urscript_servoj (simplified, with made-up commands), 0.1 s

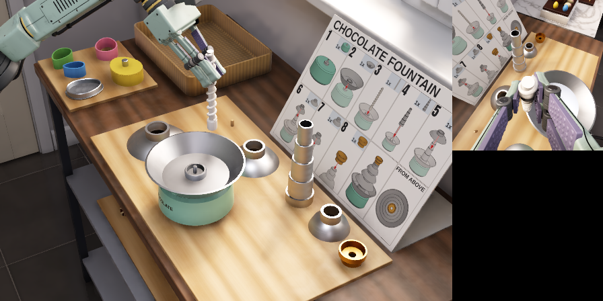R joints -44 101 57 83 61 83 25, 778 -131 1124, 19 -68 -71, -97 -26 -1, 18. Torso joints 590. Base. Camera 95 -932 1767, 52 58 -62, 74 -67 0
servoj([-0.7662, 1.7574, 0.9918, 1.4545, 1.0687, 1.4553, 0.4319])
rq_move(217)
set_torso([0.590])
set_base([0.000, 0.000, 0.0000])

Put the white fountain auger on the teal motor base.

servoj([-0.8155, 1.7388, 0.9804, 1.6314, 1.0650, 1.3979, 0.3196])
rq_move(228)
